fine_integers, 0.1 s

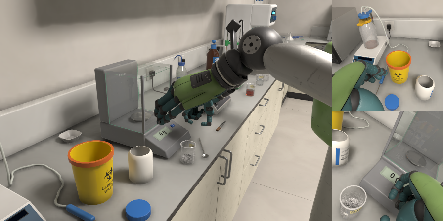R 501 -153 1015, 13 22 -97, 95 -29 7, 18, tips 17 24 106, 17 69 108, 7 44 75, -10 40 66, -21 39 60. L 573 181 1214, 5 -50 -87, -100 -7 -2, 96, tips 15 12 123, 21 -106 124, 4 -106 125, -13 -107 122, -28 -104 102. Camera 623 745 1448, -1 -92 -38, -100 1 0
50100,-15256,101523,-24225,-18040,-3695,1763,1675,2376,10618,1719,6907,10783,653,4371,7483,-955,3992,6633,-2142,3859,5978,57290,18069,121384,20004,-18849,5593,9600,1506,1198,12309,2111,-10566,12423,400,-10620,12530,-1255,-10692,12154,-2814,-10436,10223

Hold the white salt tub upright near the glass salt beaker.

49063,-17053,101201,-23762,-19425,-2912,1778,1652,2227,10598,1691,6650,10765,656,4370,7472,-946,3983,6703,-2098,3840,6009,59500,16525,117416,19232,-17649,6984,9600,1503,1195,12310,2112,-10562,12425,400,-10616,12531,-1257,-10693,12153,-2816,-10434,10224
